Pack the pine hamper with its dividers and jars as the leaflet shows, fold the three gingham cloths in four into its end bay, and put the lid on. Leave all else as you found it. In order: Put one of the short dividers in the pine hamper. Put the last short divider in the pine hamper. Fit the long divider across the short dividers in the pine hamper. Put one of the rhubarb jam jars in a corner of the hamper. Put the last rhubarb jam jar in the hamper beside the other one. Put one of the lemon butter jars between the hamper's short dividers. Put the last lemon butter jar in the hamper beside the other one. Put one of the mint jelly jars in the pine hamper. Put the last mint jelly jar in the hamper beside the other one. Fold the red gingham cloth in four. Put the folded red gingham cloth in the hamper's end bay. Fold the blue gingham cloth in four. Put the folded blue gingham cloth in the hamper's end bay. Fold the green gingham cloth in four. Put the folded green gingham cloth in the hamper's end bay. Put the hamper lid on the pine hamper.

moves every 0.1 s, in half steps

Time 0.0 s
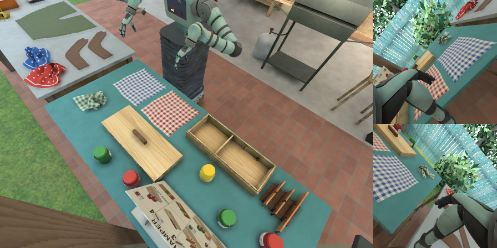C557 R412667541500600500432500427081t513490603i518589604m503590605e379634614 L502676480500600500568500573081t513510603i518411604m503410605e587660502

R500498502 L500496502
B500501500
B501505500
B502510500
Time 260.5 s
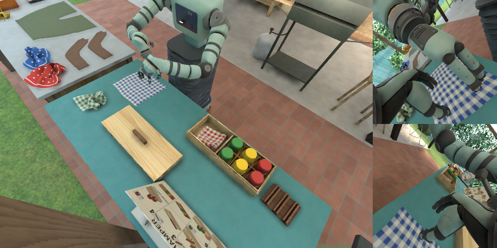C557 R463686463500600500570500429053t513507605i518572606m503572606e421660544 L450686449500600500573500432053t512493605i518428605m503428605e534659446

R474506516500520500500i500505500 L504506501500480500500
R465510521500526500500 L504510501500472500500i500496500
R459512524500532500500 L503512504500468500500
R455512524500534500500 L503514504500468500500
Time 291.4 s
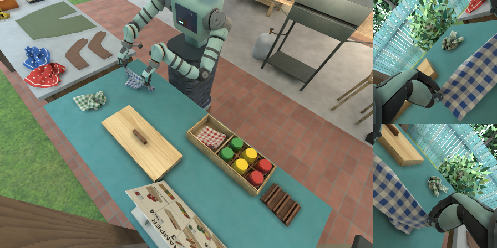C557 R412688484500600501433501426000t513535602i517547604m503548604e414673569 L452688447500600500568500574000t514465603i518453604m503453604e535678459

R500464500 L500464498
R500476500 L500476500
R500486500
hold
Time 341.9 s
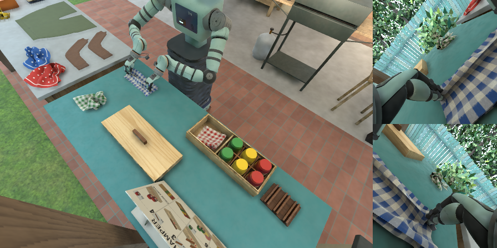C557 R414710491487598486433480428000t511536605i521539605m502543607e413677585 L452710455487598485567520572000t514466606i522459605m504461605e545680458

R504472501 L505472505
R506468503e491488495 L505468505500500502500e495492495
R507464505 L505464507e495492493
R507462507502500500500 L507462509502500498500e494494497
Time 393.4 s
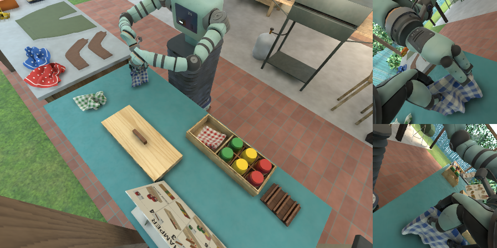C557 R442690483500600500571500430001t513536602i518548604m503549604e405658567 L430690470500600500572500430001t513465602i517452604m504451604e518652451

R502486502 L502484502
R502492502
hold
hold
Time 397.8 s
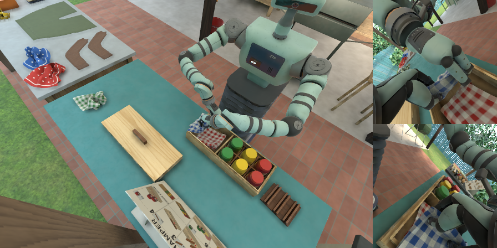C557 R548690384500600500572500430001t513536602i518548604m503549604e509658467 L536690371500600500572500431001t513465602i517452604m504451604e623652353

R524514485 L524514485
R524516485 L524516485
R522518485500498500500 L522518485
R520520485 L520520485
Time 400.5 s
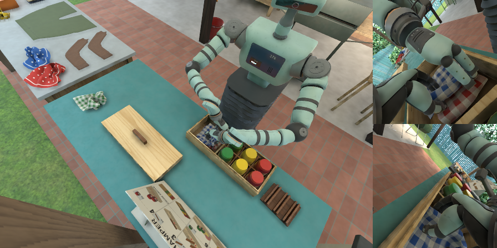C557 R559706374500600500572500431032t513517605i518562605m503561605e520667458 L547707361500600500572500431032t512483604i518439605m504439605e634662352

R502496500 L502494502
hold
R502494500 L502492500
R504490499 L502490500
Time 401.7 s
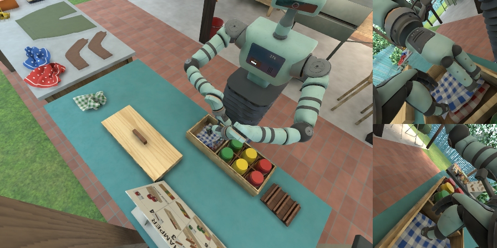C557 R560694373500600500572500431044t513511605i518567605m503567605e517661455 L548694361500600500572500431044t513489604i518432605m504432605e635656348

R499456504i500506500 L499454504
R499456504 L499456504t500503500
R499464504 L499464504
R499476504 L499474504
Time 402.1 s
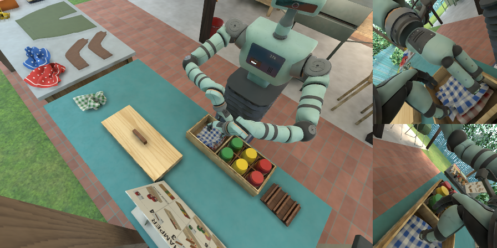C557 R560686374500600500572500431053t513507605i518572605m503572605e515656455 L547686361500600500572500431053t513493604i518428605m504428605e635651347

R499486504 L501484504
R500492502
hold
hold
hold
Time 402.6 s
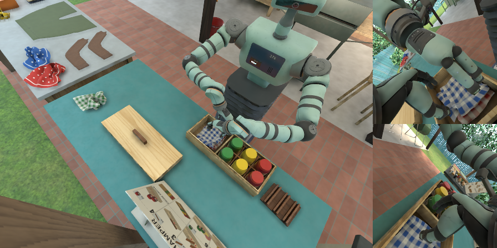C557 R560685374500600500572500431053t513507605i518572605m503572605e514655454 L547685361500600500572500431053t513493604i518428605m504428605e634650347

R497492505500504500500 L500492500498496502500
R491484507500508500500 L497484496498492502500
R481474511500512502500 L495474491500486500500
R474464514500516502500 L494466487500480500500
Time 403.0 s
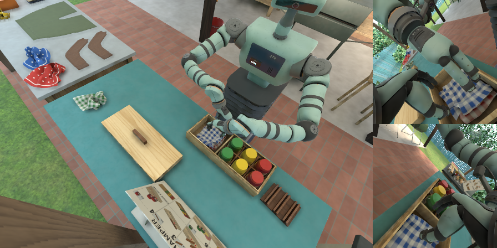C557 R558683375500600500569500428053t513507605i518572605m503572605e513653456 L547683360499600500575500434053t513493604i518428605m504428605e635649346

R462460517500522500500e481484523 L492462483500476500500
R454458518498524500500 L489458479500474500500
R446462515498526500500 L485462480500470502500
R439468512498528498500 L483468480500470502500
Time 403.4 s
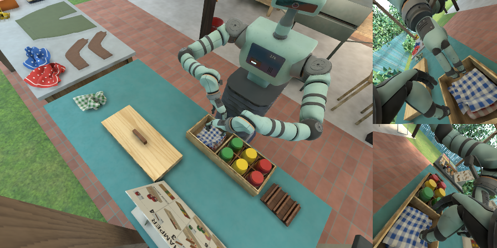C557 R547674378499600499554500416053t513507605i518572605m503572605e507649462 L544675355499600500588501452053t513493604i518428605m504428605e635644344

R435474511498528498500 L481472478498470502500
R429478510498528500500 L479476479499468504500
R427478510498528500500 L479480481499468504500
R427478510498528500500 L479480481499470504500
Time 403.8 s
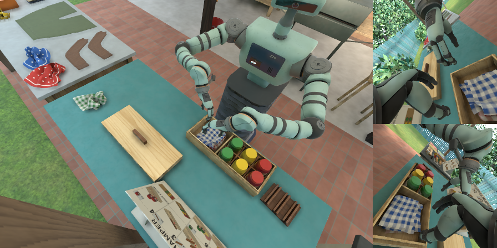C557 R531670380500600498535498406053t513507605i518572605m503572605e503645470 L539670350498600499597502474053t513493604i518428605m504428605e634640344

R429480510498530500500 L479478481501470504500
R428478508498530498500 L479478479501470504500
R428478504498528500500 L479480479499470504500
R431480497498530500500t500498500i500502500m501502500 L479480479499468504500
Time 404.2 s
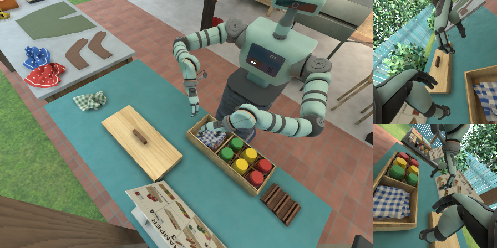C557 R515665381500600496513496401053t513507605i518572605m503572605e501641475 L534666345495600499600505497053t513493604i518428605m504428605e631637344

R435480485496532501500t500495500i500504500m500505500 L481478480499468504500
R440478472496532503500t500496500m500504500 L481478480499470504500
R443478463496532503500 L479480481499470504500
R446480457496532503500 L479480479501468504500
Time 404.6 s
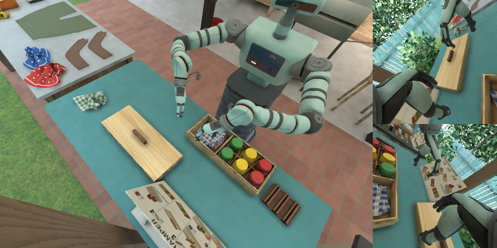C557 R501662375499600494489494401061t513503605i518576605m503576605e501638472 L529662340493600497598507520053t513493604i518428605m504428605e627633346

R447480453496532503500 L481480478500468502500
R449480452496532503500 L481478480498470502500
R454482458496530503500 L482480484499472504500
R461482465496526503500 L486484486499476504500
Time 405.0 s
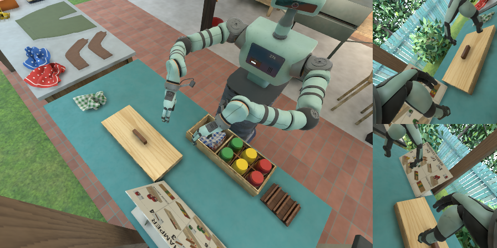C557 R489658365498600493466492406061t513503605i518576605m503576605e504634461 L524658336492600496590509542053t513493604i518428605m504428605e622630348

R472486475496518503500 L491486491498484502500
R486490484497512505500 L495490495498490500500
R495494493
hold
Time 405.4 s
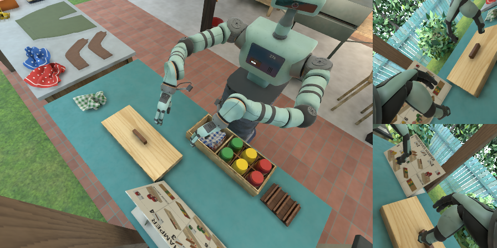C557 R484657361496600491457490410061t513503605i518576605m503576605e507632457 L522657334492600494586510550053t513493604i518428605m504428605e620628349

R504496501500500500500
L502496502
hold
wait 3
L505496503
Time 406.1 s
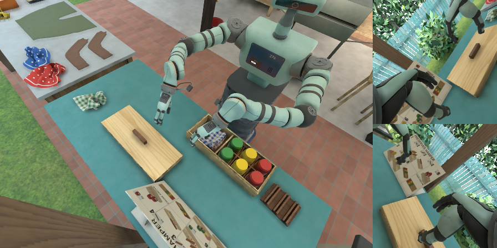C557 R484657361496600492457490410061t513503605i518576605m503576605e507632457 L522657334492599494586510550053t513493604i518428605m504428605e620628349

hold
hold
hold
B500499500
B501494500
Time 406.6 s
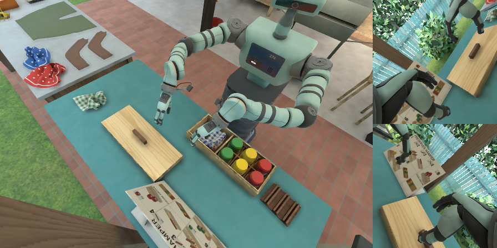C557 R484657361495600492457490410061t513503605i518576605m503576605e507632457 L522657334492599494586510550053t513493604i518428605m504428605e620628349

B503487500
B504480500
B505473500
B506467500
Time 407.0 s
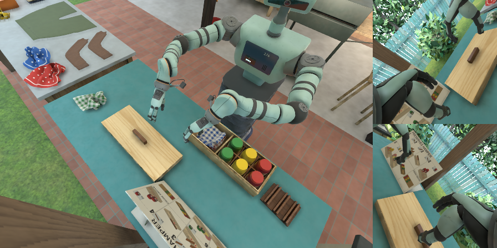C557 R475657366495600492457491410061t513503605i518576605m503576605e499632461 L514657339492599494586510550053t513493604i518428605m504428605e612628354

B507461500
B508455500
B509450499
L499498504 B510446499
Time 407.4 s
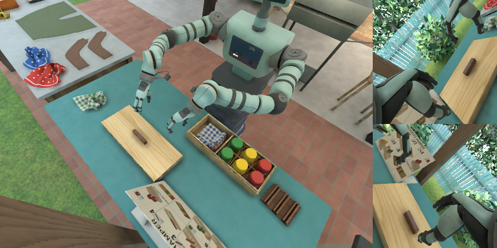C557 R458656377495600492457490410061t513503605i518576605m503576605e483632472 L496657350492599494586510550053t513493604i518428605m504428605e596628364

B511441500
B511437500
B512435499
B512433499
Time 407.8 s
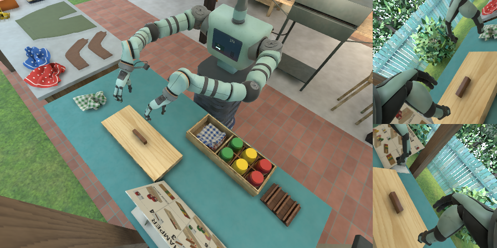C557 R433657393496600492457490410061t513503605i518576605m503576605e459632487 L472657366492599494586510550053t513493604i518428605m504428605e572628379

B512430500
B513430500
B513430500
B513430499
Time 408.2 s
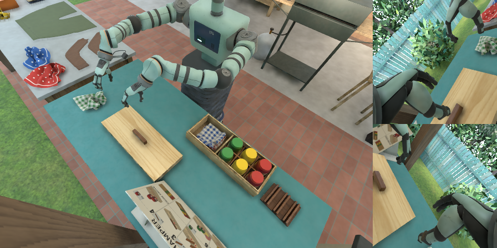C557 R407657409496600492457490410061t513503605i518576605m503576605e433632503 L445657383492599494586510550053t513493604i518428605m504428605e546628396

B513430499
B512433500
B511436500
B511438499
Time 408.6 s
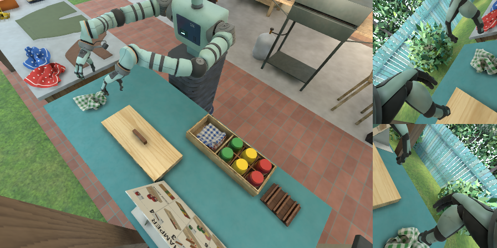C557 R381657426496600491457490410061t513503605i518576605m503576605e407632520 L419657399492599494586510550053t513493604i518428605m504428605e520628412

B511442500
B510446500
B509451500
B508457500
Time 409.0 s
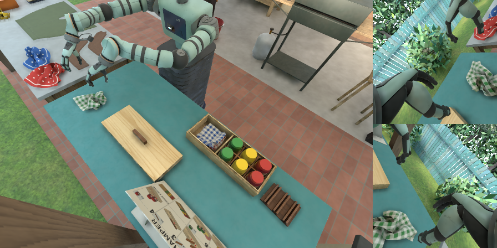C557 R361657438496600491456490410061t513503605i518576605m503576605e387632533 L399657411492600494586510550053t513493604i518428605m504428605e499628425

B507462499
R508494499 B506468499
B504475500
B503481500
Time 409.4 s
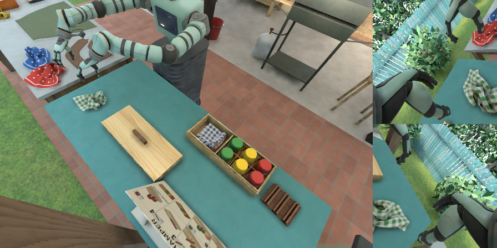C557 R350657446496600491456490411061t513503605i518576605m503576605e374632541 L388657419492600494586510549053t513493604i518428605m504428605e487628433

B502488500
hold
hold
hold
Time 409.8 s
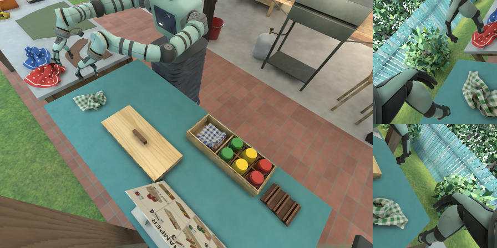C557 R349656447496600492456490411061t513503605i518576605m503576605e372632543 L387657420492599494586510549053t513493604i518428605m504428605e485628434

hold
hold
hold
hold
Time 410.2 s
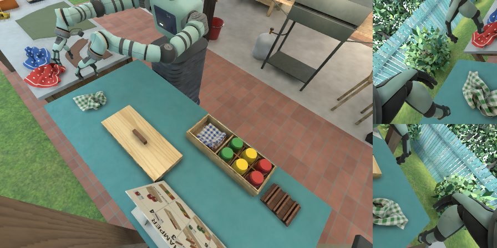C557 R348657447496600492456490411061t513503605i518576605m503576605e372632543 L387657420492599494586510549053t513493604i518428605m504428605e484628434

hold
hold
R502500502 L504500501
R502514502e501522492 L502514502e492526501
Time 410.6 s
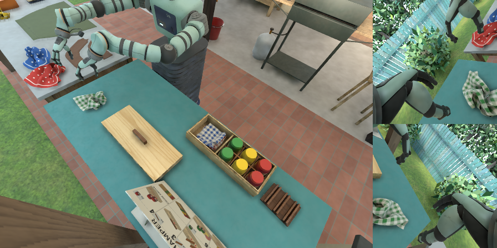C557 R349657447495600491456490411061t513503605i518576605m503576605e372632543 L387657420492599494586510549053t513493604i518428605m504428605e484628434

R502530500e496546488 L500530500e489550495
R500544500502500498500e490560489 L500546498502500498500e488564489
R500552498e487566492 L500552498e490570487
R500554500e487568494 L500554500e492572487
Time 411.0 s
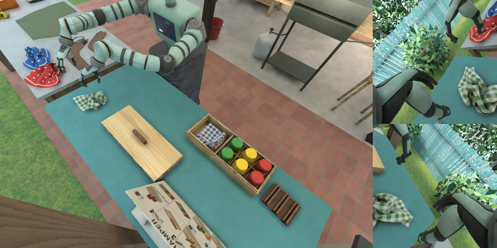C557 R348667446497600492456492410061t513503605i518576605m503576605e370645542 L386667419493600495586509549053t513493604i518428605m504428605e483641432

R502542502e487558494 L502542502e492562487
R503532504e487550494 L505532503e492554485
R505532503e487552492 L505532503e492552485
R502536502e486552490 L502536502e490554485
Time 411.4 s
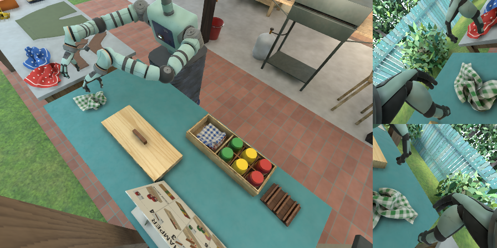C557 R348678446496600492456491410061t513503605i518576605m503576605e366657541 L387678419493600495586509549053t513493604i518428605m504428605e482654428

R500536500e485550492 L502536500e490554485
R502534502e485552492 L502534502e490554485
R505530503e485550492 L503532504e490552485
R505528503e483546492 L503528504e490550483
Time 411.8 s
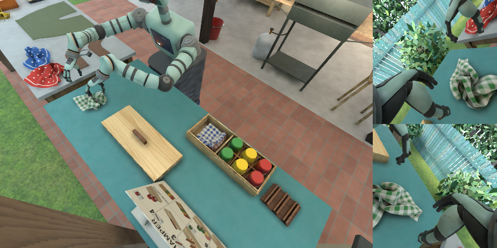C557 R348686446496600492456491411061t513503605i518576605m503576605e362668541 L386687419493600495586509549053t513493604i518428605m504428605e481666425

R505524503e483546490 L504524501e489550481
R503516504e480542489 L504516501e487546482
R502500502498500502500e487522492 L503500504498500502500e490526489
R503492504 L503492504
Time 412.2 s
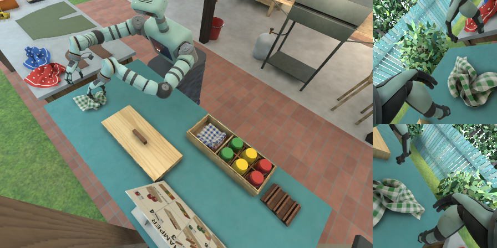C557 R348689446495600491456490411061t513503605i518576605m503576605e358676540 L386689419492599494586510549053t513493604i518428605m504428605e479675421

L505490505
hold
R502502500
Lt500499500i499501500
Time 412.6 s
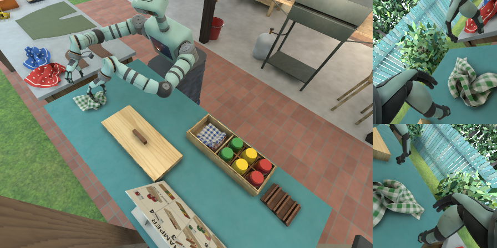C557 R349689447495600491456490411061t513503605i518576605m503576605e358676540 L387689420492599494586510549053t513493604i518428605m504428605e480674421

L500500500502498500500t500493500i499507500m500506500
L502500500504496501500t500487500i500512500m500512500
L504502497510494503500i500511500m500512500
L501504496514488502500t500497500i500502500m499500500
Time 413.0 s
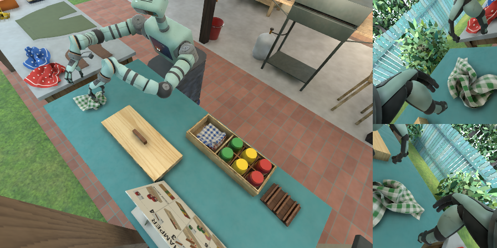C557 R349689447495600491456490411061t513503605i518576605m503576605e358676540 L387690419491600499584508553031t513482604i518439605m504439605e480675421

L501506492519484504500t500493499i500504500m500501500
L501508492523482505500t500498500i500502500m500502500
L501510492525480505500m500503500
L501510492525480505500m500502500
